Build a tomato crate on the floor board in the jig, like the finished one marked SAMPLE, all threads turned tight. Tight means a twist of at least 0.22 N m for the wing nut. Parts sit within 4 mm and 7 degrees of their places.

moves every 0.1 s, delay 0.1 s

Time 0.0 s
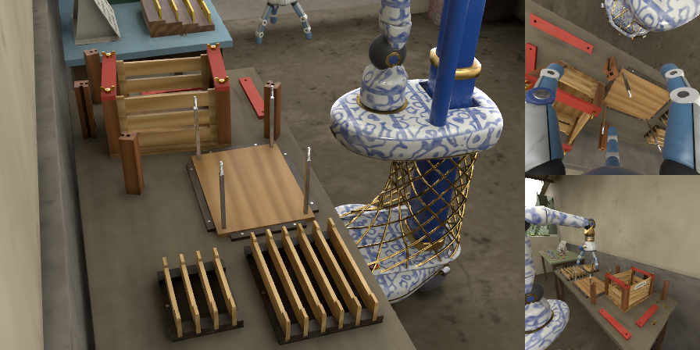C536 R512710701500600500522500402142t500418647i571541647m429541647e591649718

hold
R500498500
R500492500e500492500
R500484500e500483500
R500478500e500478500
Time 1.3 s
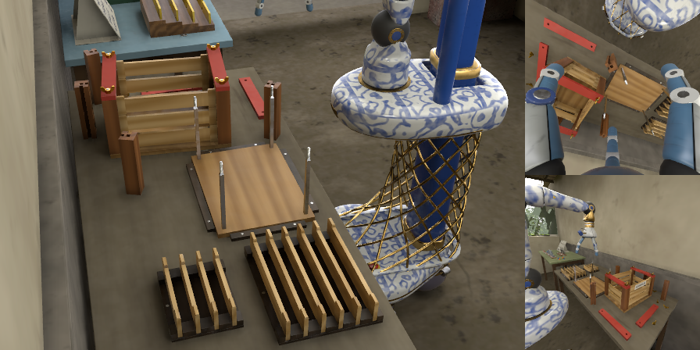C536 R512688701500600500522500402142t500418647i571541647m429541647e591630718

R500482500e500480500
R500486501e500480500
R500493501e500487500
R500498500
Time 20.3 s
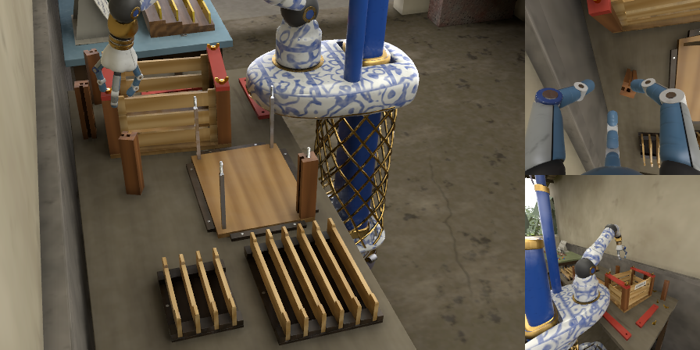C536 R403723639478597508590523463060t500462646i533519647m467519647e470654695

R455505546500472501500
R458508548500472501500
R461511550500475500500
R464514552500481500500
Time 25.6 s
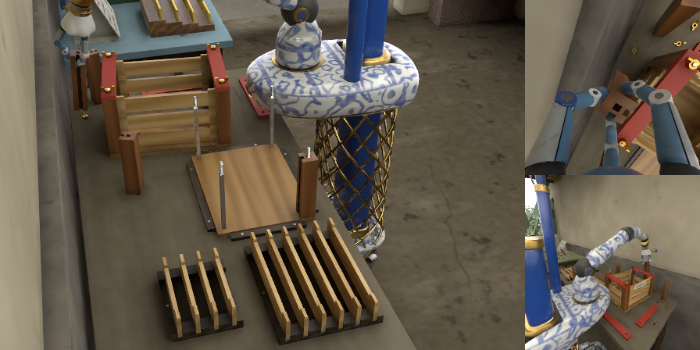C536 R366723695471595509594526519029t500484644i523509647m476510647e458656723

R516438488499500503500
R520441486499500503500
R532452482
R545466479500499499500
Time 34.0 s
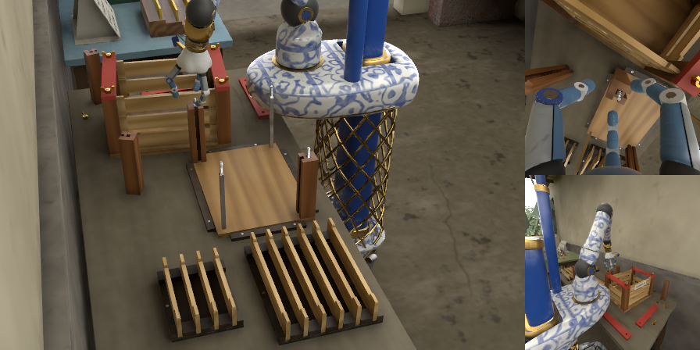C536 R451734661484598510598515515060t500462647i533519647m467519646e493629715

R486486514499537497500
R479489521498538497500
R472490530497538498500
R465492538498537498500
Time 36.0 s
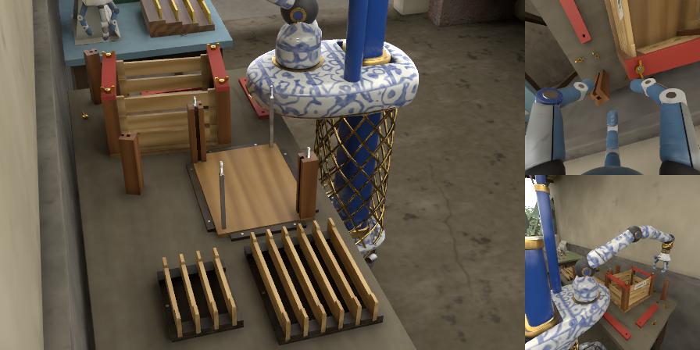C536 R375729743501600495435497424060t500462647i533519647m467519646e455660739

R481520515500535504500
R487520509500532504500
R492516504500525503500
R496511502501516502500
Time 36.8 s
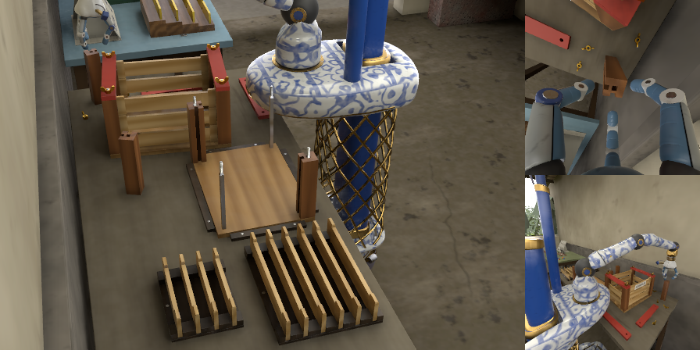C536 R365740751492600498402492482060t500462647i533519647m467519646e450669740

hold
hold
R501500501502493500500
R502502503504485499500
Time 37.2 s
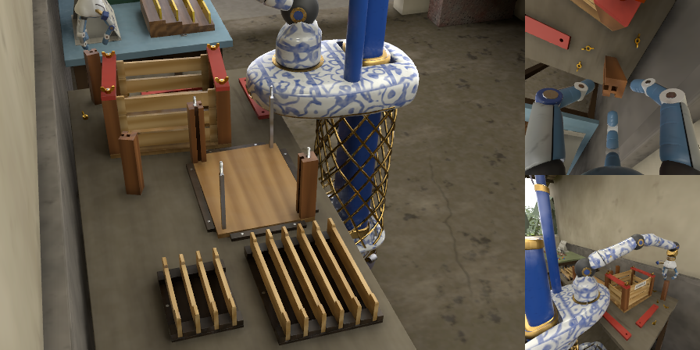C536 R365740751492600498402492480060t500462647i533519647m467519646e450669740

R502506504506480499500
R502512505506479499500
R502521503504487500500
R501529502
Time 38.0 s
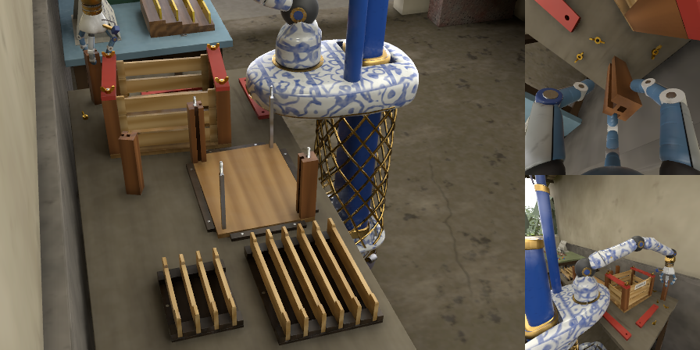C536 R367754753493600504413496452060t500462647i533519647m467519646e449672740

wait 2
Rt500505500i495497500m504497500
Rt500511500i490494500m509494500
Rt500512500i489494500m510494500
Rt500512500i489493500m510494500
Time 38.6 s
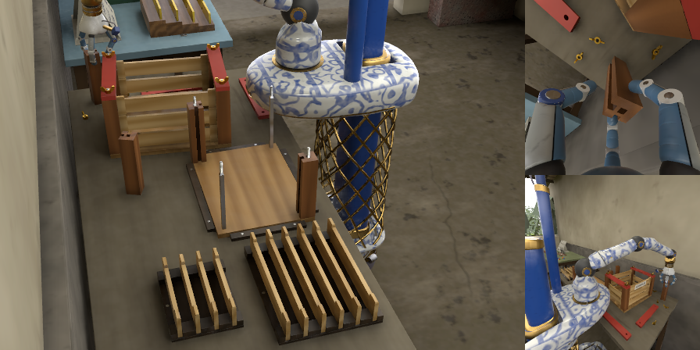C536 R366754753493600504413496452051t500467647i529517647m471517646e449672740

Rt500512500i499499499m508496500
Rt500512500i500501499m500501500
Rt500500499i493498498m505499498
Rt500500498i486494496m509496496
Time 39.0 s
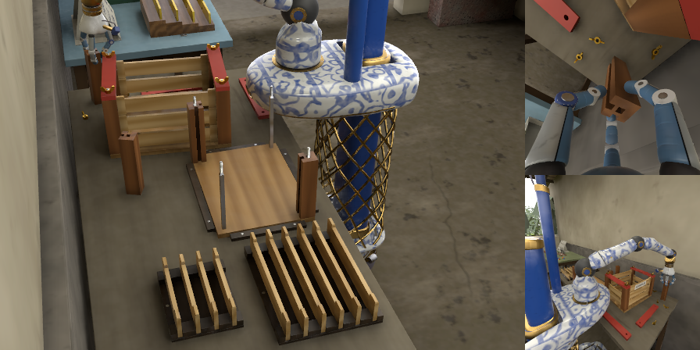C536 R366754753493600504413496452034t500483647i527514647m476513648e449672740

Rt500504496i481490493m516492494
Rt500509495i479490490m520491491
Ri480492491
Rt500506497m519494492
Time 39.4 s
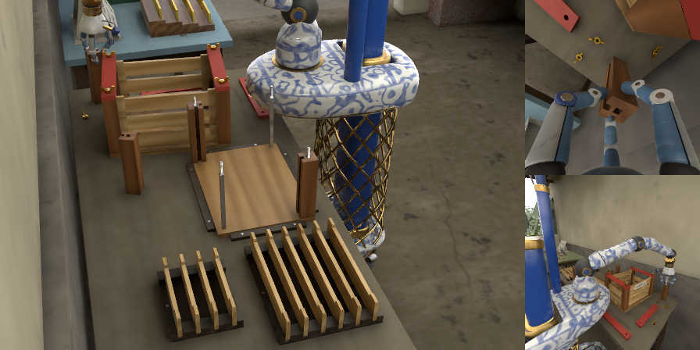C536 R366754753493600504413496452029t500484644i523509647m476510646e449672740

hold
Rt500501500i484496495m513499496
hold
Ri484495494
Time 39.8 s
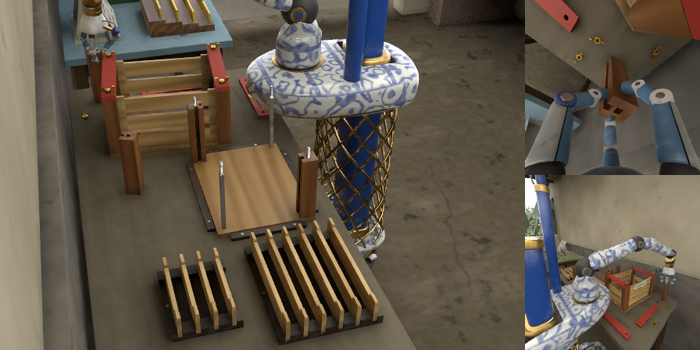C536 R366754753493600504413496452028t500485644i524509647m476509646e449672740

Rt500502499
R501494500
R502483499500501500500m514499496
R506467496
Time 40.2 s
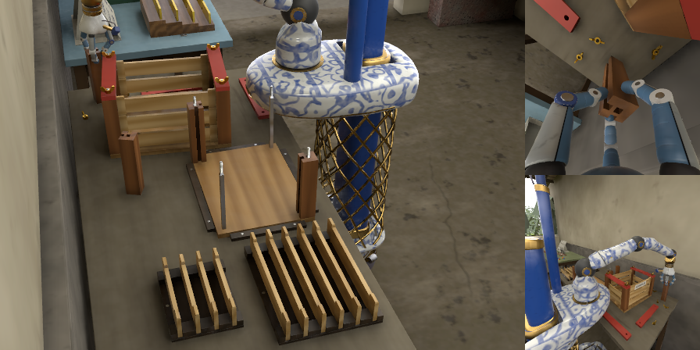C536 R367754753493600504413496452029t500484644i524509647m476509646e449672740

R511452492500502501500
R515442490500503501500t500503498i481495492m515498494
R516437489500503500500t500505498i480494491m517497494
R516436488t500506498i478493490m519496493
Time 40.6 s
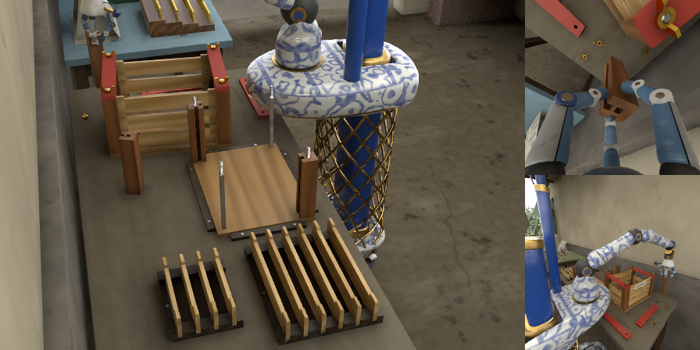C536 R371735750492600504411495454028t500485644i524509647m476509646e456660738

R517436488499502500500t500505498
R517435488499503500500
R516435487
R515446480500503499500
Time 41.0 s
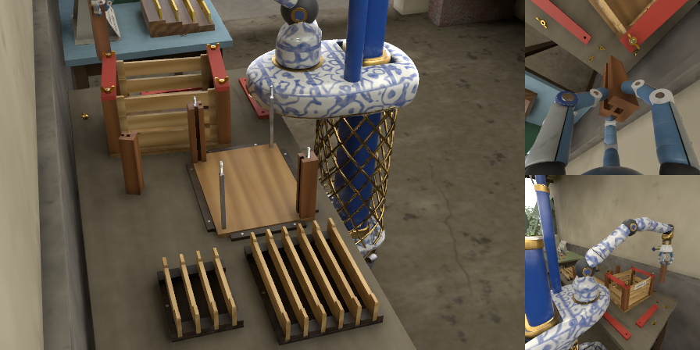C536 R377707745491600504410493458027t500486644i524509647m477509646e464648735

R515463469500504500500m519497493
R515479466499504500500
R513491471
R508498482
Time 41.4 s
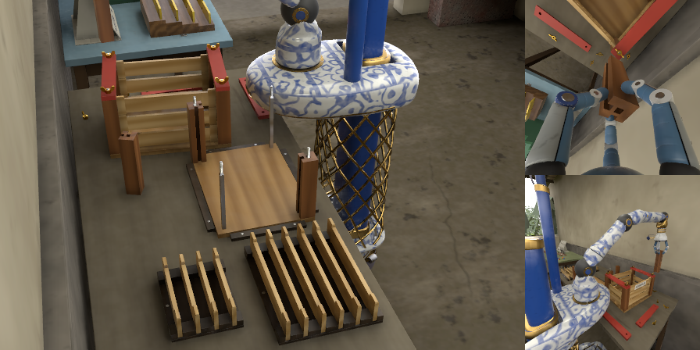C536 R384690733491600504408493462027t500486644i524509647m477509646e470643731

R504500492500500500500
hold
Rm519497493
hold
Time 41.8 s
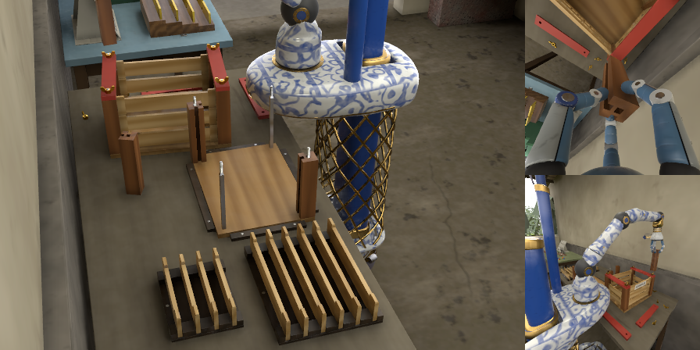C536 R386690728491600504408493463027t500486644i524509647m477509646e472640729

B499502500
R500499500 B496508500
B492515500
B489523500
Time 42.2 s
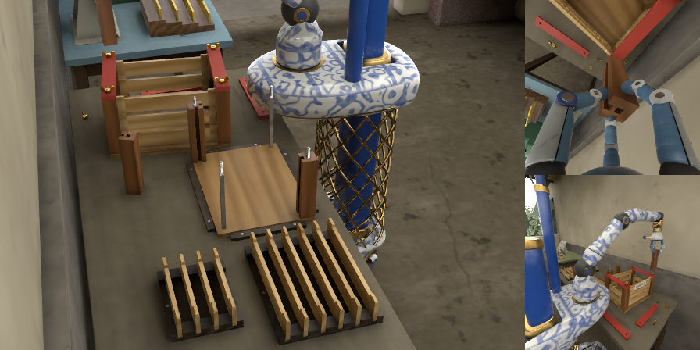C536 R387690728491600503408493463027t500486644i524509647m477509646e473641727

Ri478494490 B486529500
Rt501504498 B483534499
Rm519498493 B481538499
B480539500
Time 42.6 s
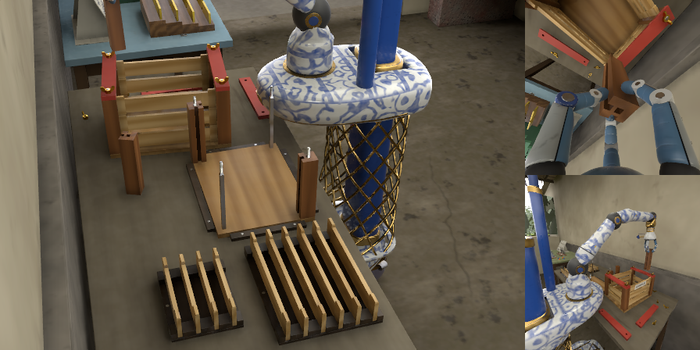C536 R396690718491600504407493463027t500486644i524509647m477509646e482641718

B481538500
Ri477494490 B482536499
Rt501503499 B484531499
Rt501503499 B487525500
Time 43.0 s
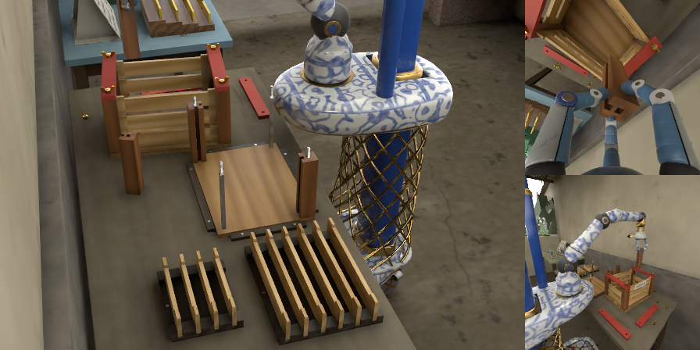C536 R408690704491600504407493463027t500486644i524510647m477510646e494641704

Rt501503499 B491518500
B495510500
B499507500
B502513500
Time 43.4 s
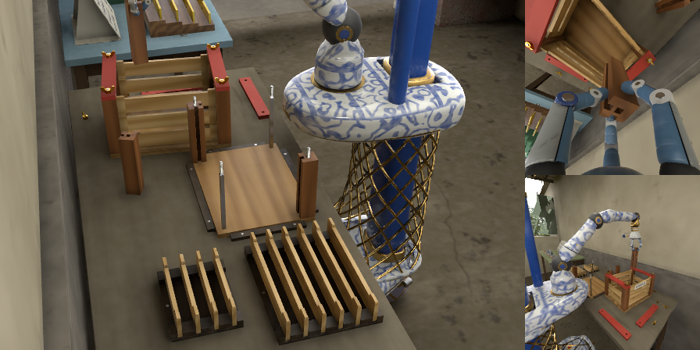C536 R414690697491600504407493463028t500485644i524509647m477510646e500641698

Rt501503498 B504525500
Rt501503498 B506537500
Rt501503499 B508545500
Rt501503499i477494489 B509549499
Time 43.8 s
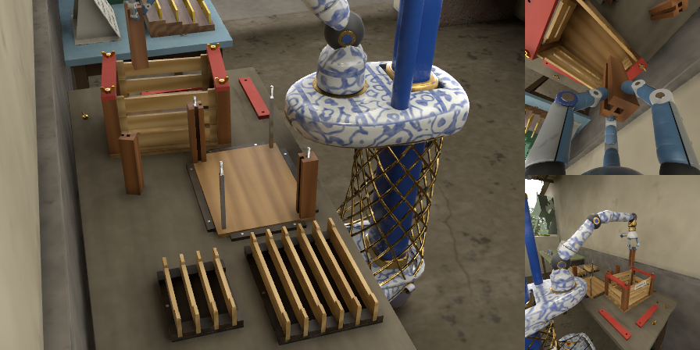C536 R415690688491600503407493463027t500485644i524509647m477510646e501641687

Rt501503499 B508550499
Rt501503498m518497493 B507546500
Rt501503499 B506537500
Rt501503499 B505526500
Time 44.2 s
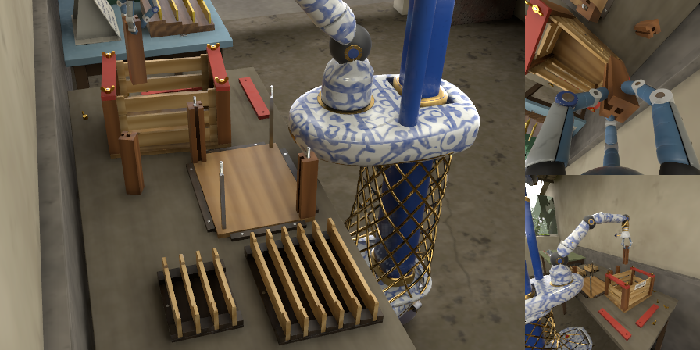C536 R418690666491600504407493463028t500485644i524509647m477510646e503641667

Rt501503499 B502513500
Rt501503499
Rt501503499
Rt501503498i476494489
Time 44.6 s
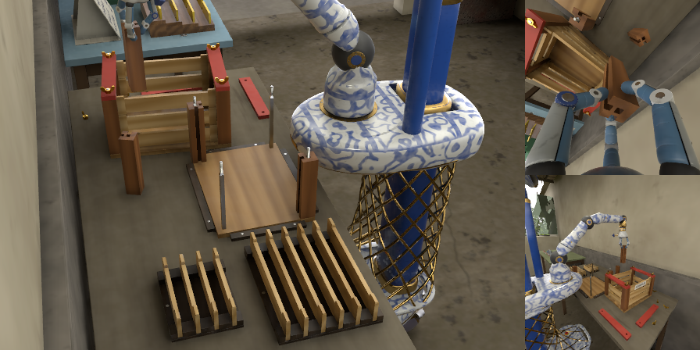C536 R418690660491600504407493463028t500485644i524509647m477510646e504641660

Rt501503498
Rt501503499
Rt501502499
Rt501502499
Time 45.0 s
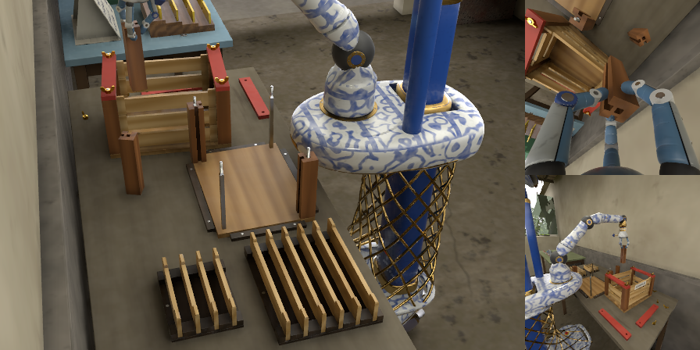C536 R418690660491600504407493463028t500485644i524509647m477510646e504641660

Rt501503499i476495489
Rt501503499
Rt501503499
R506500493t501502499
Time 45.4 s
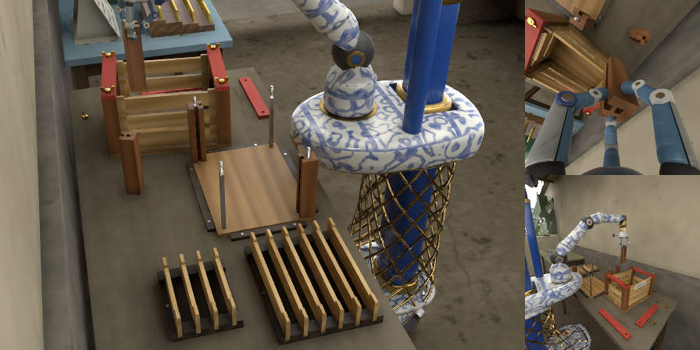C536 R418690660491600504407493463028t500485644i524510647m477510646e504641660

R514500483500501500500t501502499
R525500470t501502499
R533501459500501500500t501502499
R539502452500502500500t501502499
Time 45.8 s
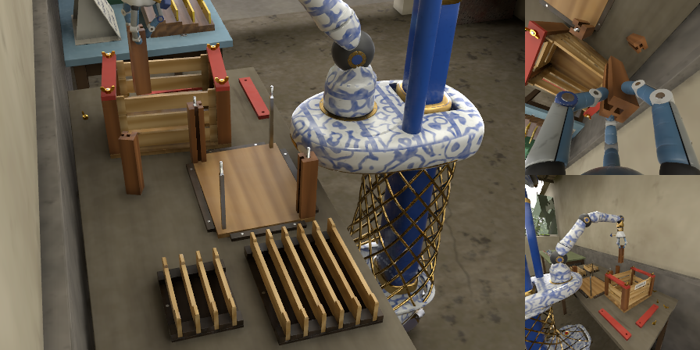C536 R424691653491600504407493464028t500485644i523510647m477510646e510636657

R542502449t501502499
R542502448499502499500t501502499i476494489
R542502449499502499500t501502499
R542503449500502499500t501502499
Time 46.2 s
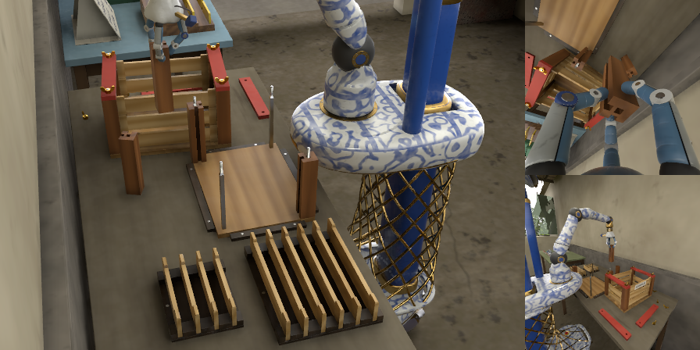C536 R441692631491599504406493466028t500485644i523510647m477510646e525628652

R542503448500502499500t501502499
R542503448499502499500t501502499m518498493
R542502449499502500500t501502499
R541502451500502500500t501502499
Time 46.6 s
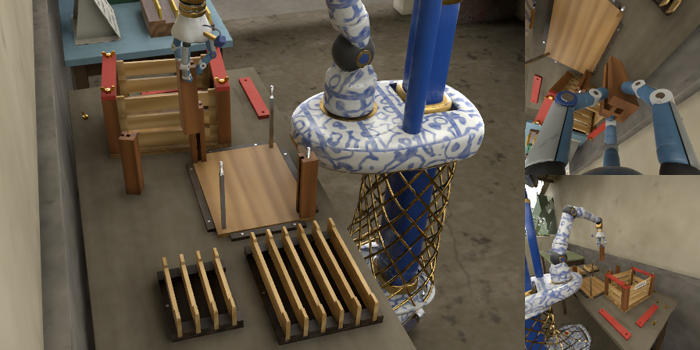C536 R460694609491600504405493469028t500485644i523510647m477510646e534625649

R538502454500502499500t501502499
R529502463t501502499
R520501475t501502499
R510501487t501502499
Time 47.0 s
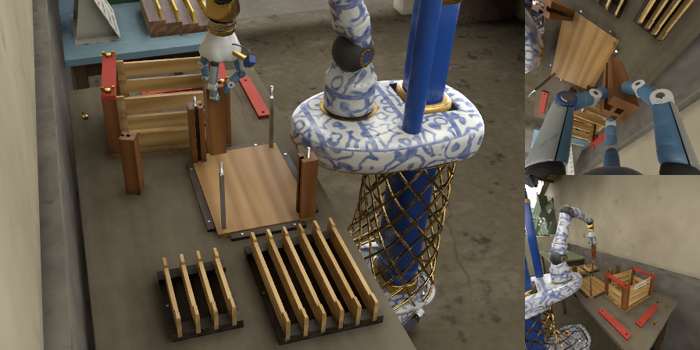C536 R476695589491599505404493472028t500485644i523510647m477510646e538625644

R504500496499500500500t501502499
R500499500t501502500
Rt501502500
Rt501502499
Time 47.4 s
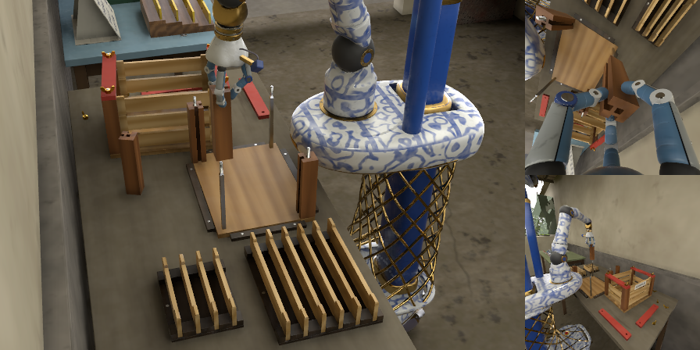C536 R478695586491600505404493472028t500485644i523510647m477510646e538625644

Rt501502499
Rt501502499
Rt501502499
Rt501502499
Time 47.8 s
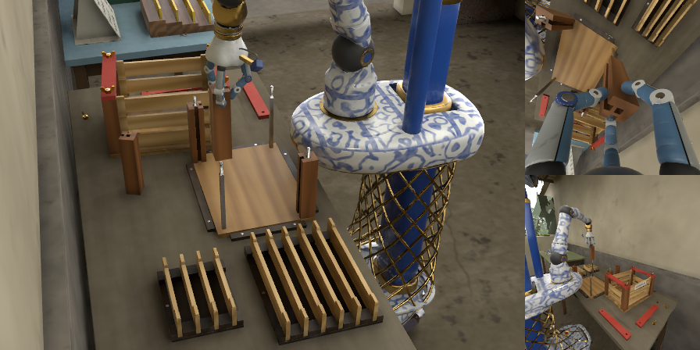C536 R478695586492600504404493472028t500485644i523510647m477510646e538625644

R500501500t501502499
R499503499t501502499
R499504499t501502499
R499504499t501502499
R499504499t501502499
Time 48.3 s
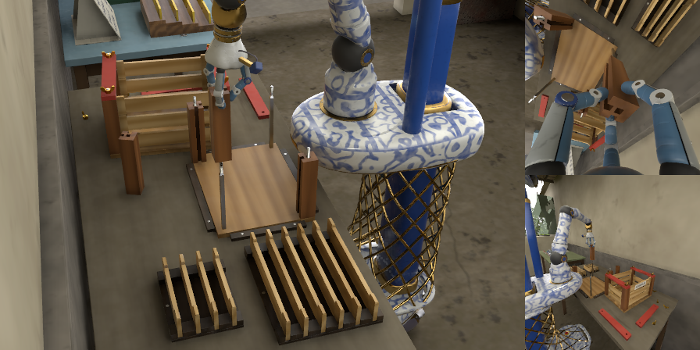C536 R478696586492600504404493472028t500485644i523510647m477510646e538625643

R499504499499500500500t501502499
R500504499t501502499
R500504500t501502499
R500504500t501502499
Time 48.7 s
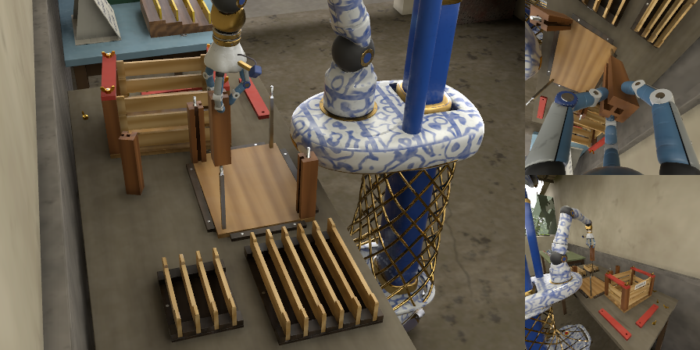C536 R478698585492600504404493472028t500485644i523510647m477510646e537626643

R500505500t501502499
R500505500t501502499
R500504500t501502499
Rt501502499
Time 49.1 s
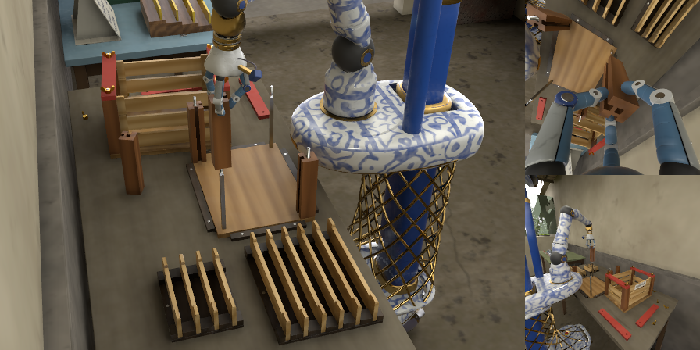C536 R478701585492600504404493472028t500485644i523510647m477510646e537626643

Rt501502499
Rt501502499
Rt501502499
R500500500t501502499
R500507500t501502499
R500517500t501502499m519499493
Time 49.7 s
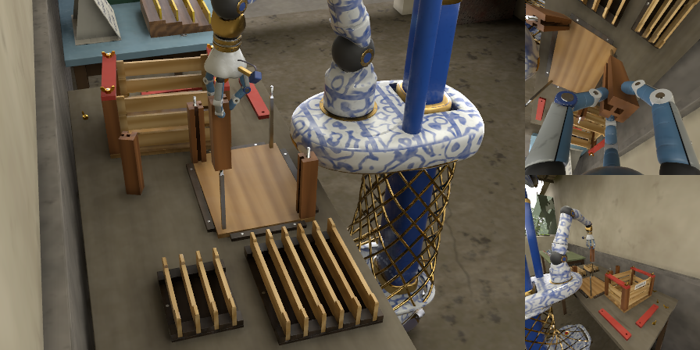C536 R478702585492600504404493472028t500485644i523510647m477510646e537626643

R500528500t501502500
R500537500t501502500
R500542500t501502499
R500544500500500500500t501502499
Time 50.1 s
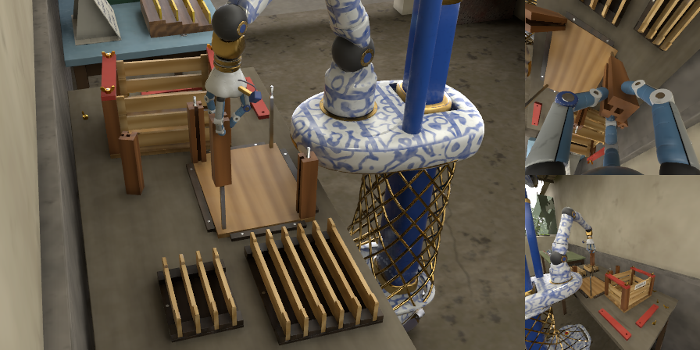C536 R478715585492600504404493472028t500485644i524510647m477510646e535627641

R500544500t501502499
R500543500t501502499
R500542501t501502499
R500541501t501502499
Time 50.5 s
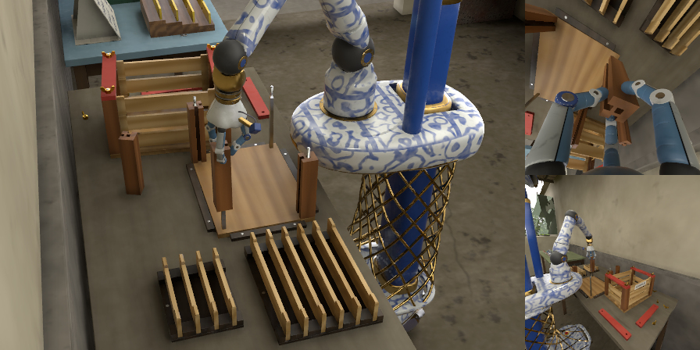C536 R478735585492600504404494472028t500485644i524510647m477510646e529630636

R500534500t501502499
R500525499t501502499
R500517500t501502499
R499512500t501502499
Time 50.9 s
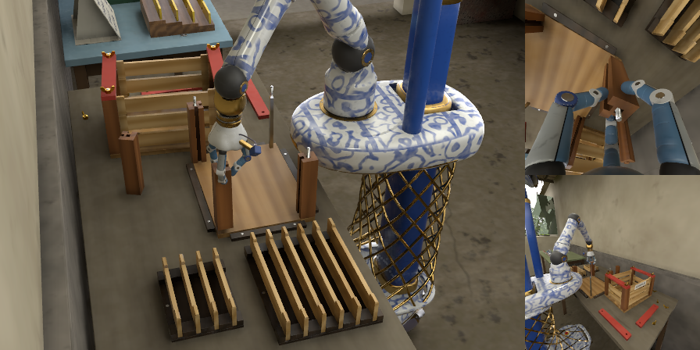C536 R478748585492600504404494472028t500485644i523509647m477510646e524634631

R499506500t501502499
Rt501502499
R500500500t501502500
Rt501502500
R500501500t501502500i479495491m515498495
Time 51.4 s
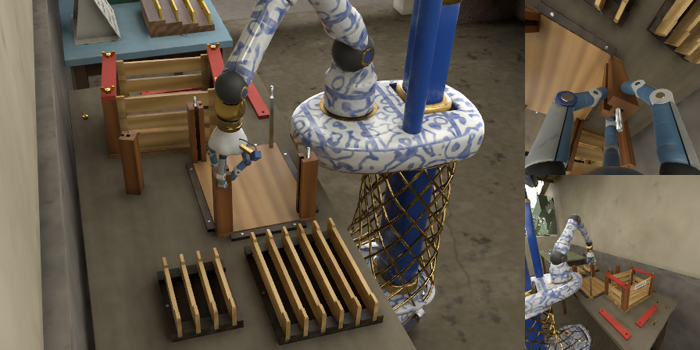C536 R478751585492600504404493472028t500485645i523509647m477510646e523635630

Rt500501499i491498497m507499498
Rt500500499i501500500m500501500
Rt500499500i501501500m499501500
Rt500498500i501501500m499501500
Rt500497500i501501500m498502500
Rt500494500i503503500m496503500
Rt500486501i507507499m492508500
Rt500486502i505506500m491510501
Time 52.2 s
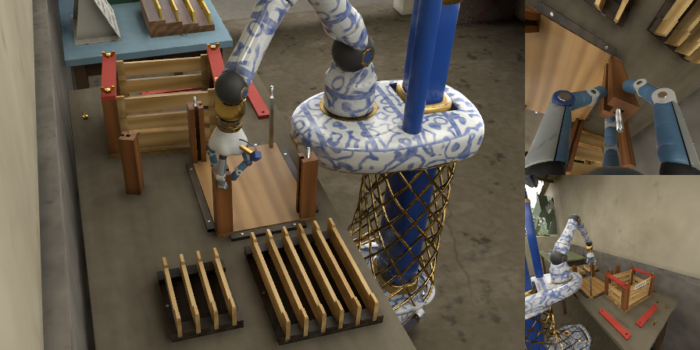C536 R478751585492600504404493472035t500480644i527511647m473511646e523636630

Rt500490502i502504500m494509501
Rt500495501m499502500
Rm503498500
Rm504497500
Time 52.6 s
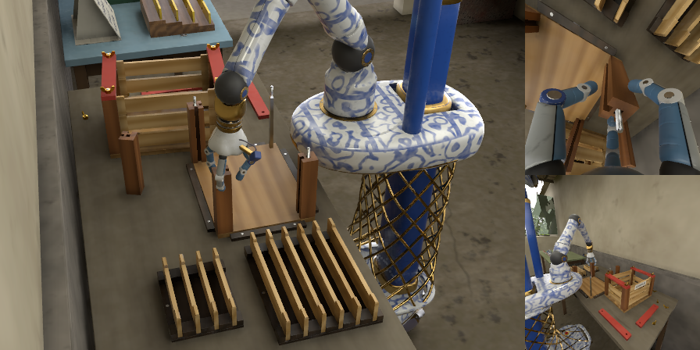C536 R478751585492600504404493472056t500466646i531517647m466520647e523636630

hold
hold
R500489500t500498500i501501500m499501500
R499478501t500496500i502502500m497502500
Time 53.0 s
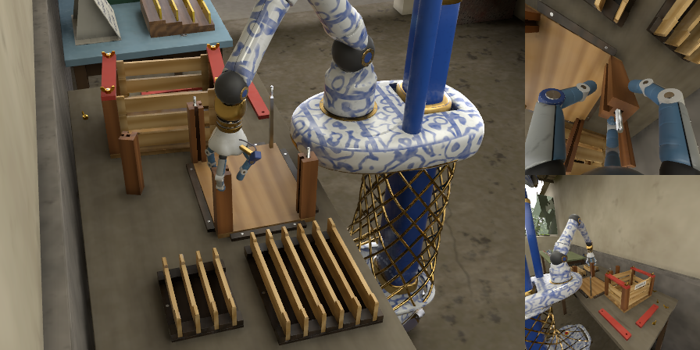C536 R478751585492600504404493472054t500465646i531517647m470517647e523636630

R496467504500497500500t500497500
R490462508500493499500
R475473519500486498500
R459489530500481498500
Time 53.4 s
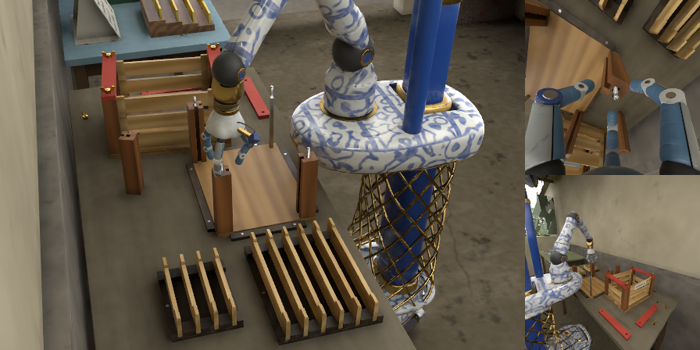C536 R476738587492600503406493467060t500462646i532519647m467519647e527631636

R451498536500477498500
R451500537500475498500
R451500537500475499500
R451500537500475499500
